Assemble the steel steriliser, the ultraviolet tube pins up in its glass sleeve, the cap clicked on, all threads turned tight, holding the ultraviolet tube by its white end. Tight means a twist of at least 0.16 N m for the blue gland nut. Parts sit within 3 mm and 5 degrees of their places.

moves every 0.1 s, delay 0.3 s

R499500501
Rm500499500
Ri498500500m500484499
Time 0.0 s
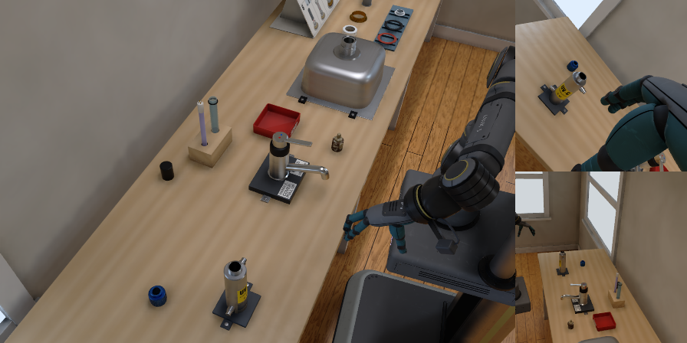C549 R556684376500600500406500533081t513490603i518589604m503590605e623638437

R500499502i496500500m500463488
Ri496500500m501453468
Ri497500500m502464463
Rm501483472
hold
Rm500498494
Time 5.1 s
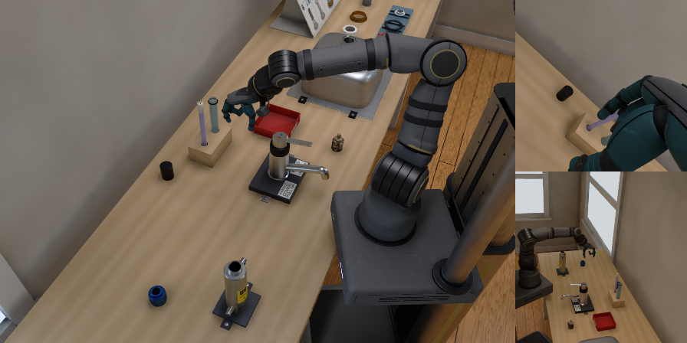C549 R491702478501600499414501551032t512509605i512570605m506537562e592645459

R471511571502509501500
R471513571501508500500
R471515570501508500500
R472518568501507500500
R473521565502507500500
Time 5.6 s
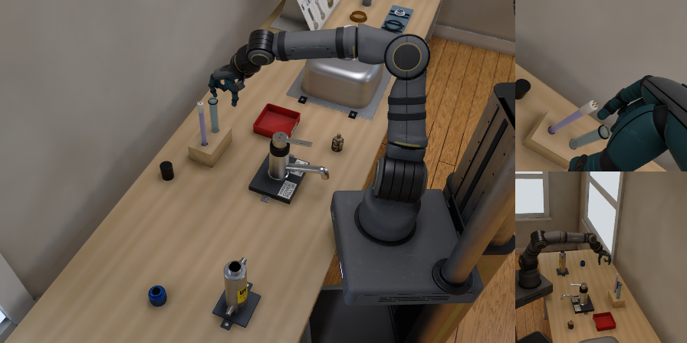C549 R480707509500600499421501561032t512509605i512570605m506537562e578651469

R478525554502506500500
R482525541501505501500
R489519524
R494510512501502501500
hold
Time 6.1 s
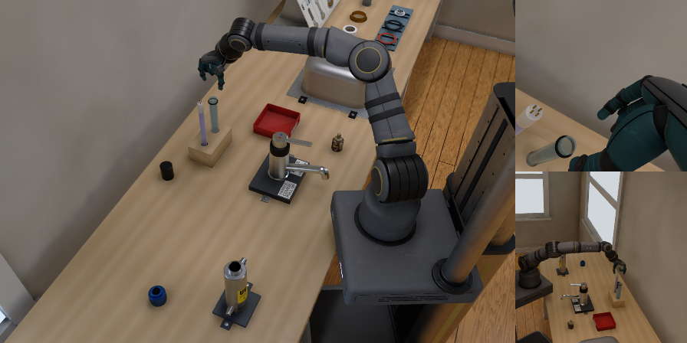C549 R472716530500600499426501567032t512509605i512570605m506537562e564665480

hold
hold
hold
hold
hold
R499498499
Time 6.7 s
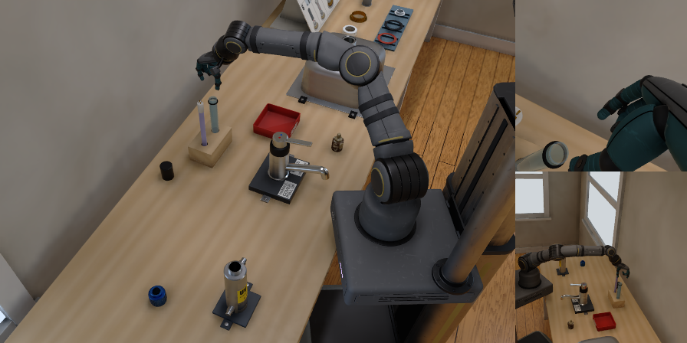C549 R471718532500600500427500568032t512509605i512570605m506537562e562668481

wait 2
R499499500
hold
R499500500
hold
R500501499t500504500i500497500
R502507497t500506500i500495500
R504513495i500495500
R505519495t500505500i500495500
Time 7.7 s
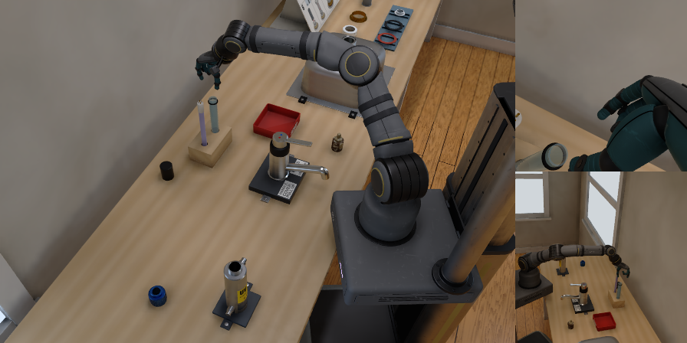C549 R471717532500600500427500568031t513509605i512569605m506537562e562668481

R504522496t500504500i500495500
R503524497t500504500i500495500
R501524498t500505500i500495500
R500524499t500505500i500495500
R500522499t500505500i500495500
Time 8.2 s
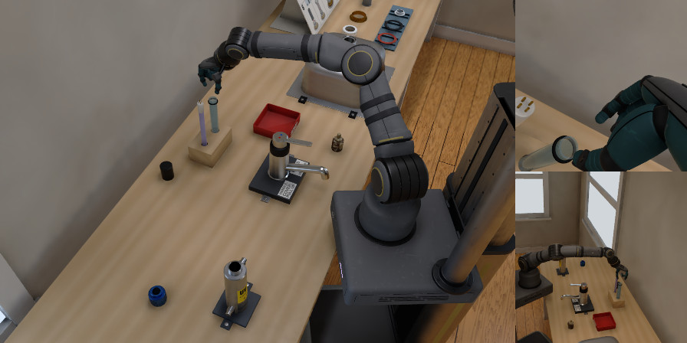C549 R472724531500600500427500568020t513517605i513562605m506537562e564667482

R500516500t500505500i500495500
Rt500505500i500495500
Rt500501500i500499500
Rt500506498i501494498m500500499
Rt500507498i501493498m500500498
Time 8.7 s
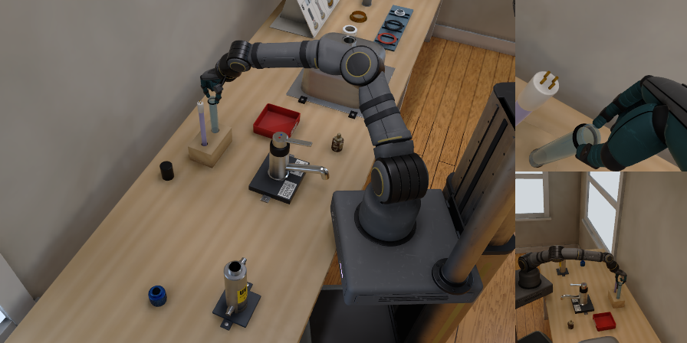C549 R472731531500600500427500568012t513522605i513556606m506537562e563669483

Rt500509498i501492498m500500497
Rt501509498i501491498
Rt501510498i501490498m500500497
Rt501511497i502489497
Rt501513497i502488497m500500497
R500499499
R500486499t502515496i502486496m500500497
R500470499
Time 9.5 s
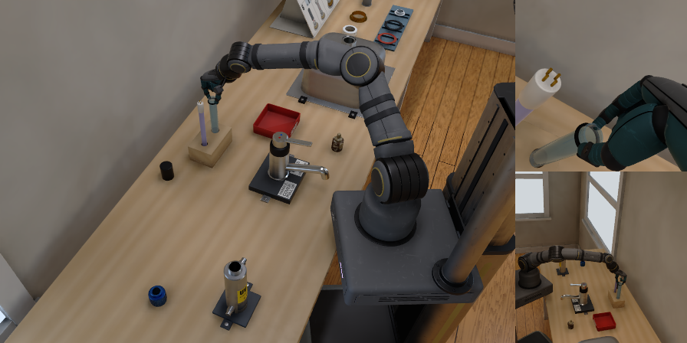C549 R472731531499600500427499568010t513523605i513554605m506537557e563669483

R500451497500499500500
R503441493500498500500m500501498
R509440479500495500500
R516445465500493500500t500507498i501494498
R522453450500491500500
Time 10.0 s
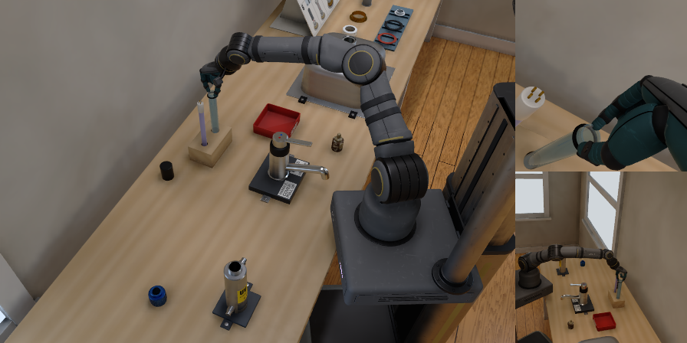C549 R473717530500600500426500567000t514534602i514544603m506538554e565666481

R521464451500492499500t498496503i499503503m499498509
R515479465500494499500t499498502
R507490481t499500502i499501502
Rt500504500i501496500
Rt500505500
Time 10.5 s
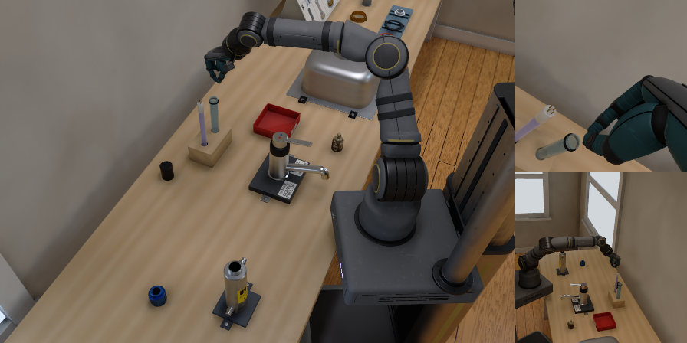C549 R479702515499600501420499560000t513532604i514546605m505536559e575654473

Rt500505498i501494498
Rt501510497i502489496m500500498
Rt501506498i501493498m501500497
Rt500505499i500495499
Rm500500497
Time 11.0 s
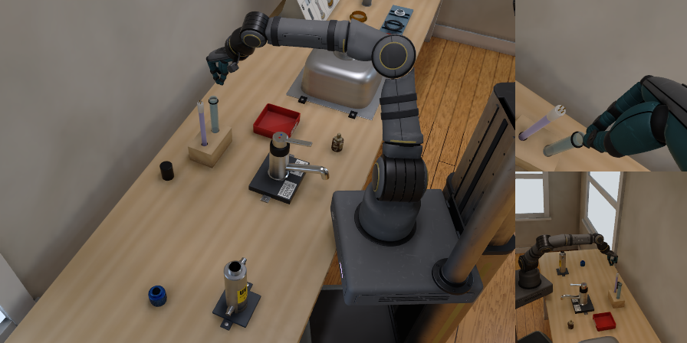C549 R480701513500600500419500559000t513535604i514543605m505536562e576653472

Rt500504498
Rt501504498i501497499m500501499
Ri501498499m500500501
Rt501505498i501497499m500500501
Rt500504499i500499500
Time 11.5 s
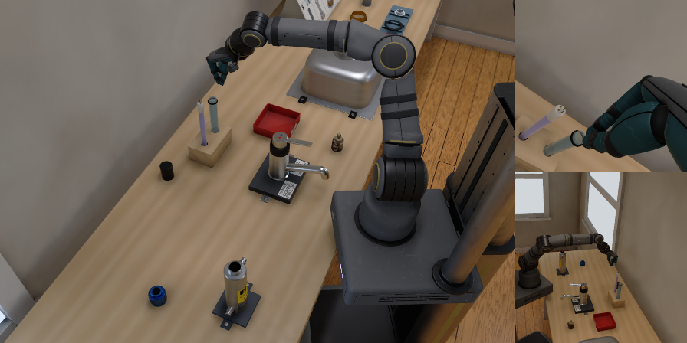C549 R480701513500600500419500559000t512533605i514542605m505537558e576654472

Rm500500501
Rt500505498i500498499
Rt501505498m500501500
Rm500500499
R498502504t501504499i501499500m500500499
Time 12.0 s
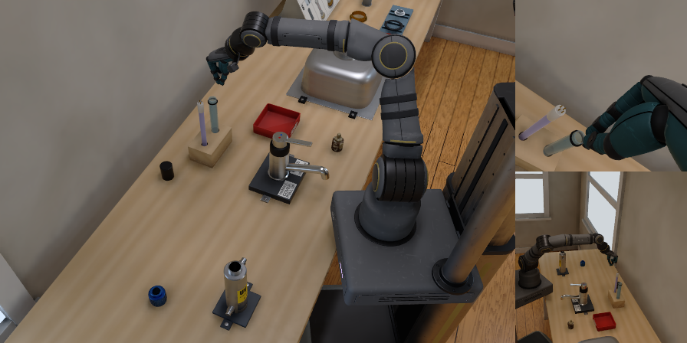C549 R480701513500600500419500559000t512534604i514543605m505536559e576654472

R493508514t500495500i499509502m500500501
R488516528500501500500t500481501i498522503m500500503
R482524541500502500500t500474500i498527501m500500504
R479530546i499524500
R482534539i499517498
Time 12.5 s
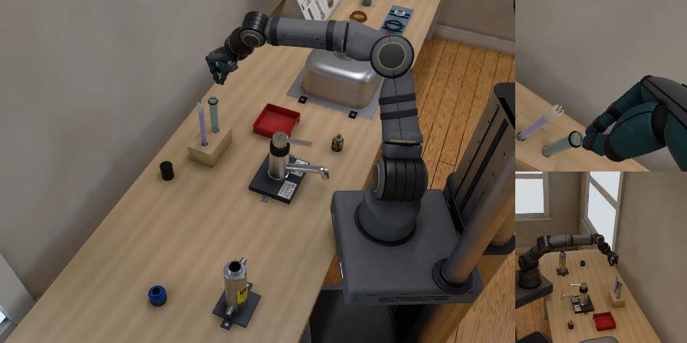C549 R478704518500600500420500560008t512524605i514552607m505537560e574656475

R487532528501501500500t501496499i500506498
R493523516
hold
hold
Rt500501501i500499500
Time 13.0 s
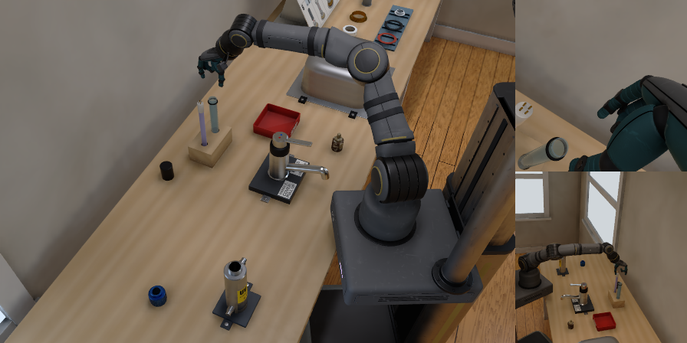C549 R472715531500600500421500561033t513508604i513571606m505537562e565666482

hold
hold
R499507499t500501500
R499515498t500504500i500496500
R499523498
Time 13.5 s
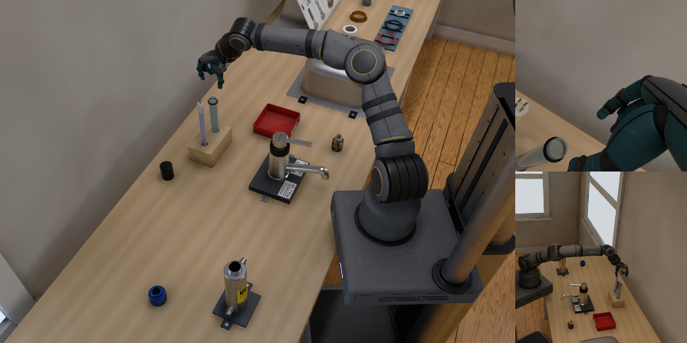C549 R472716531500600501421500561032t513508605i513570606m505537562e565667482

R499526499t500504500i500496500
R500527499t500504500i500495500
R500526499t500504500i500495500
R500525499t500504500i500494500
R500523500t500505500i500494500
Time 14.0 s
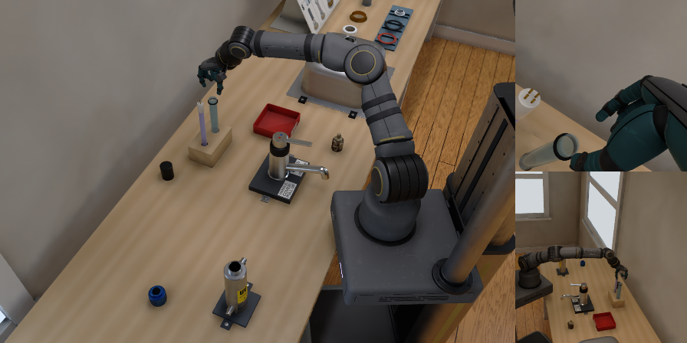C549 R472723531500600501421499561025t513513605i513565606m505537562e565669483

R499517500t500505500i500494500
Rt500505500i500494500
Rt500505500i500493500
Rt500502499i500497499
Rt500507498i501493498m500500499
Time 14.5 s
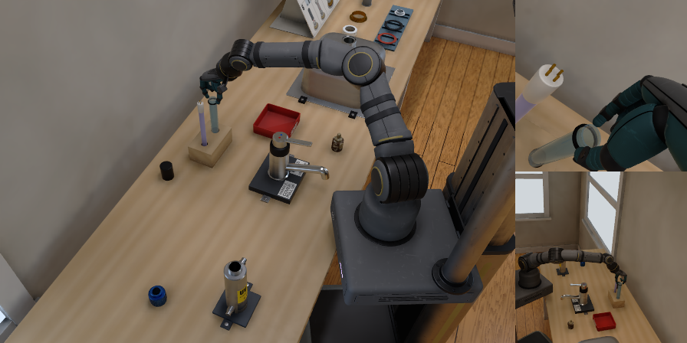C549 R472731531500600501421499561015t513519605i513557606m505537562e565671484

Rt500508498i501493498m500500497
Rt500509498i501493498
Rm500500497
Ri501492498m500500497
Rt500509498i501491498
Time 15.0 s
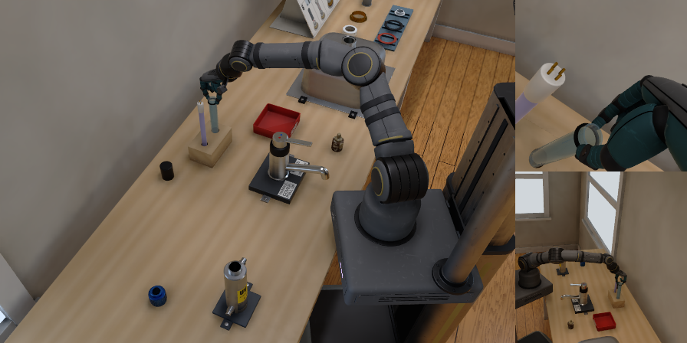C549 R472731531500600501421499561012t513521604i513554605m505537559e565671484

R500500499t500510498i501490497m500500497
R500496499t500512498i501489497
R500491500t501513497i502488496m500500498
R500484500t501514496i502487496m500500498
R500477500
R500469500
R500461498i502486496m500501498
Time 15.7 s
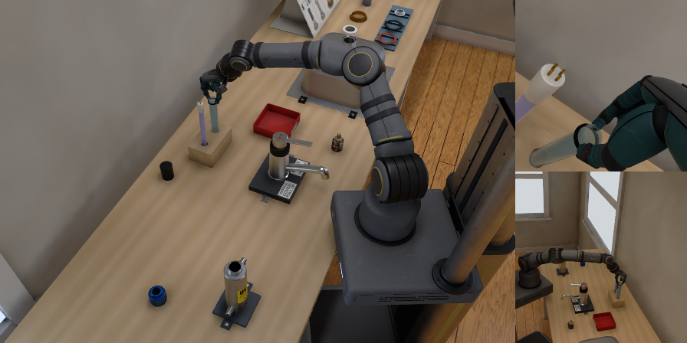C549 R472729531500600501421499561010t513522604i513553605m505537555e565670484

R504454491500499500500
R508449481500497500500
R515450467500494500500
R520455455500492500500
R524461445500491500500
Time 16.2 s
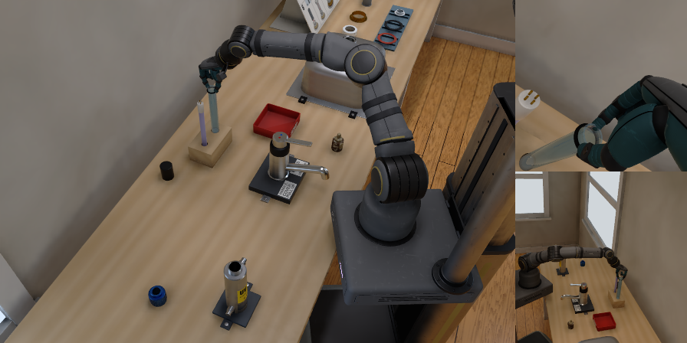C549 R473717530500600501421499561011t513522604i513553605m505538553e567665481

R525466439499491500500
R525471436499491499500
R525475434499490499500
R524477432500489499500
R523479431500489499500e533486475
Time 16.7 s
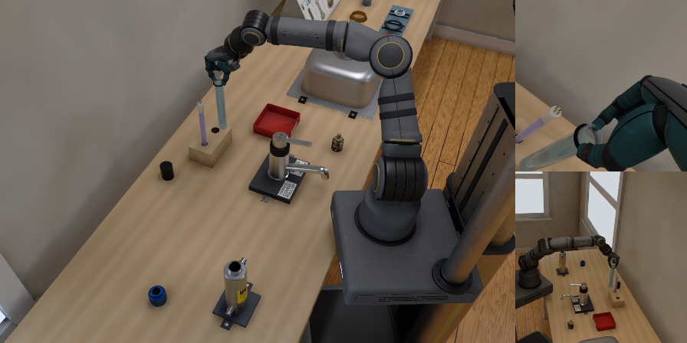C549 R481699509499600501414498551011t513522604i513553605m505538553e580653472

R520481430500489499500
R519482430499489499500
R517482429499488499500
R515483428499488499500e520502495
R512484427499488500500e514502497
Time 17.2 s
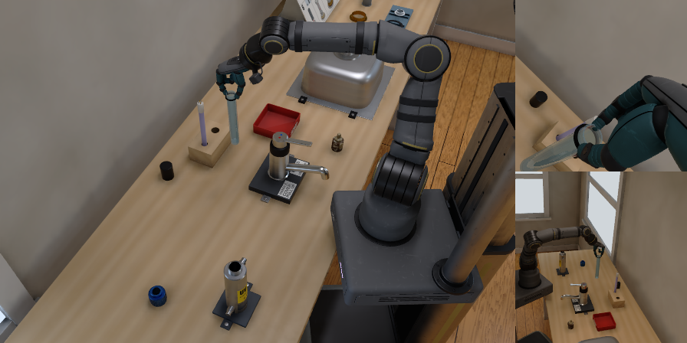C549 R489691485499600501408499540011t513522604i513553605m505538553e592647462

R510485427499489500500e509502499
R508486427499489500500e503499497
R506487427500489500500e497497496
R504488426500488500500e492495494
R501490426499488500500e487492491
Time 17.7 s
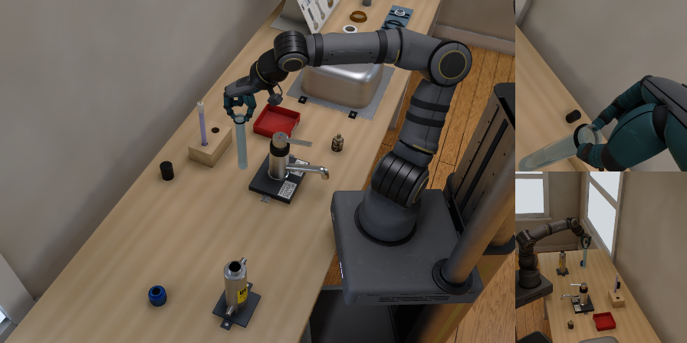C549 R494685454499600501403499524011t513522604i513553605m505538553e598647459

R499491426499489500500e483490487
R497493426499490500500e480488483
R495495425500490500500e477487478
R494497425500490500500e475487473
R492500427499491500500
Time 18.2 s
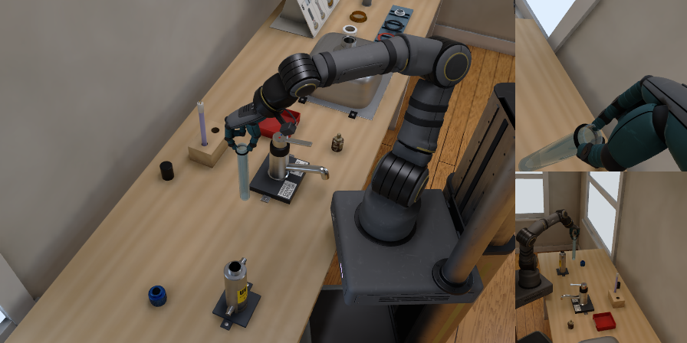C549 R494681426499600501400499510011t513522604i513553605m505538553e593644455

R491505430499491500500
R492511441499493500500
R493516454499494500500
R495513472
hold
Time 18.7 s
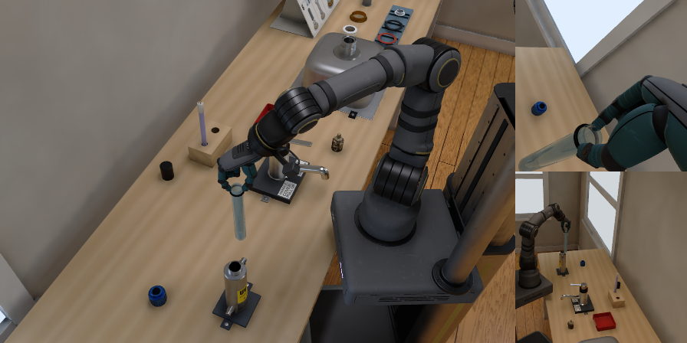C549 R491681398499600501400499497011t513522604i513553605m505538553e584639444

R499503495500499500500
hold
hold
hold
hold
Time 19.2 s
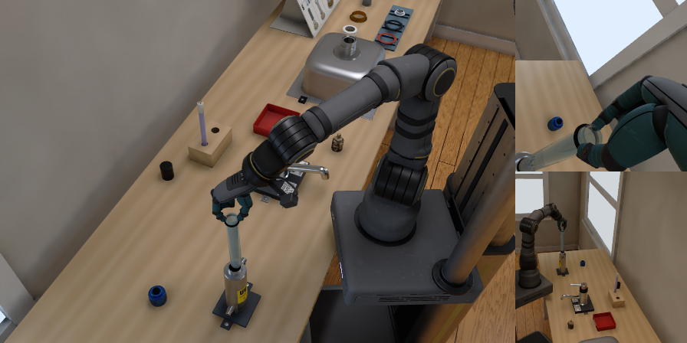C549 R490685391499600500400499494011t513522604i513553605m505538553e581638439

hold
R499500502
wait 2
R498501502
R497502503
R496504504
R495505504
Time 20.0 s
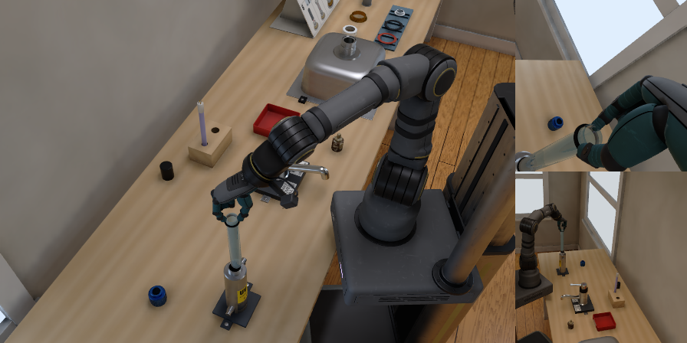C549 R490685391499600501400499494011t513522604i513553605m505538553e581638439

R496506503499500499500
R497507502
R499507501
R499507501
R499507501
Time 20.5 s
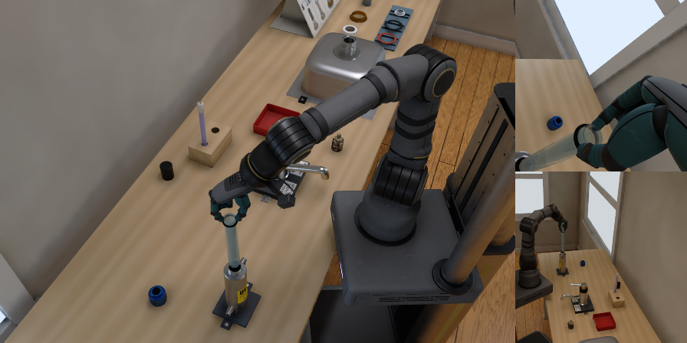C549 R489687392500600500400500494011t513522604i513553605m505538553e581638439

R499508501
R500507501
hold
hold
hold
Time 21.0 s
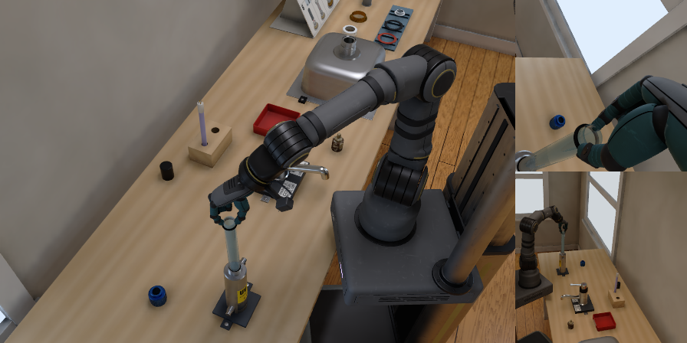C549 R489690392500600500400500494011t513522604i513553605m505538553e581638439

hold
R500509501
R501519501
R502532502
R503540502
R503546502
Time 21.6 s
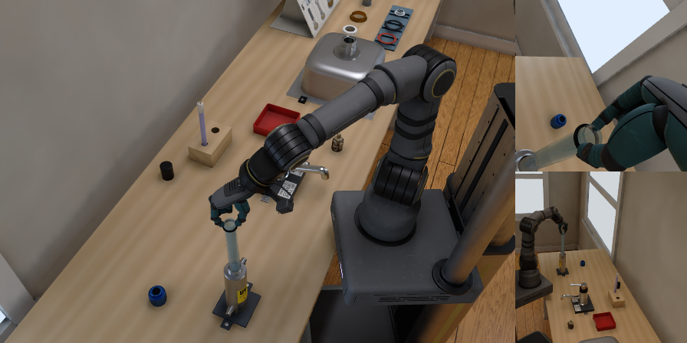C549 R489692392500600500400500494011t513522604i513553605m505538553e581638439

R503549501
R502551501
R501551501
R500549501
R500546501
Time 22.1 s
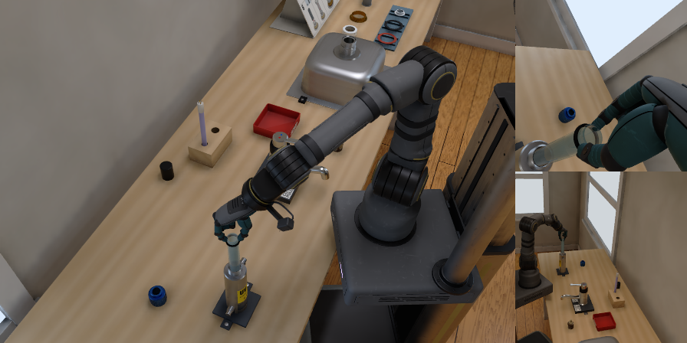C549 R490710392500600500400500494011t513522604i513553605m505538553e580638435

R500538500
R501530501
R500518501
hold
hold
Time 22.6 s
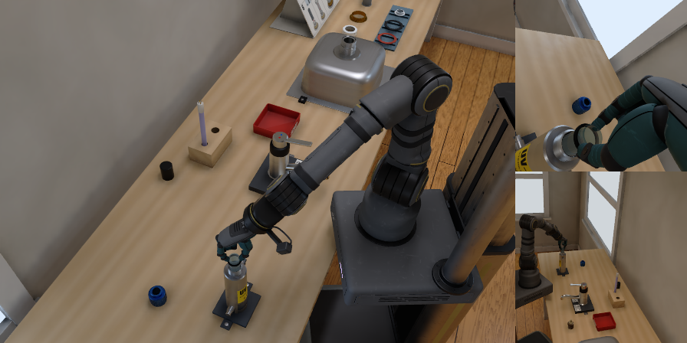C549 R490726392500600500400500494011t513522604i513553605m505538553e575638428

R500502501
hold
hold
Rt502510498i502490497
R500501501t501503499i501496499
R500500501t500499500i500501500
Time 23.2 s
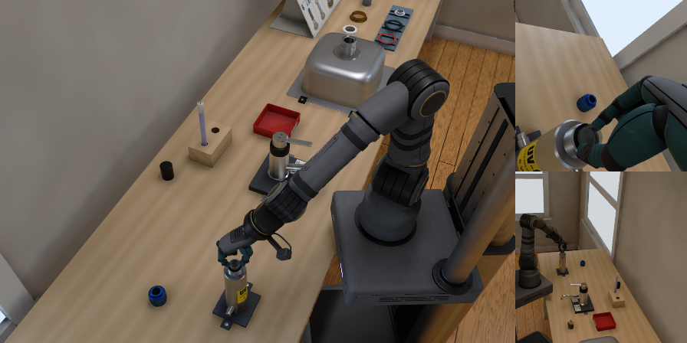C549 R490729392500600499400500494011t513521604i513553605m505538553e574638427

R500497501i500502500
R499485501500498500500t500499500i500502500
R496472501500496500500t500498500i500502500
R487463501500491500500t500494500i500507500m500500501
R477464502500487499500t500489500i500512500m500499505
R464476502500483499500t500485500i500516500m500498506
R453490503500481500500t500483500i500517500m500499506
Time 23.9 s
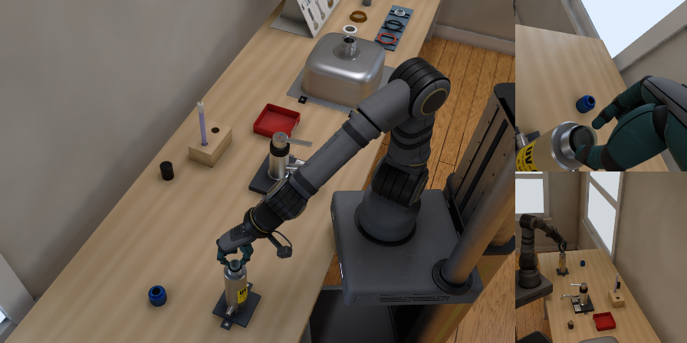C549 R490724392500600500400500492015t513519604i513556605m505538553e576638430

R447505503500478501500t500482500i500518500m500500505
R444515503500477501500i500514499
R446524503499475501500
R449531503499475501500m500500501
R452535503498475501500
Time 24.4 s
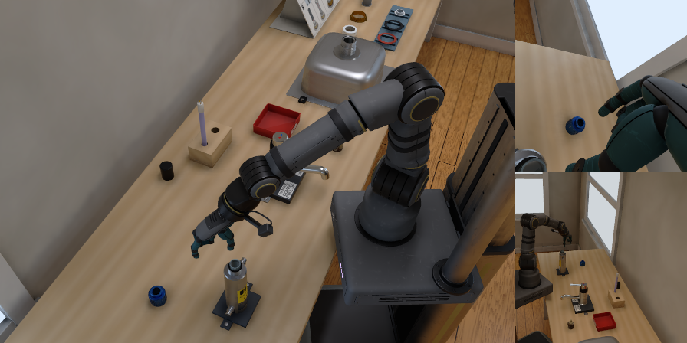C549 R473719394501600501406502467053t513495605i513584606m505536561e566640420

R455538503498475501500m500500501
R458542502498475501500
R461546502499475501500e444545504
R465551502499475501500
R469555502499476501500
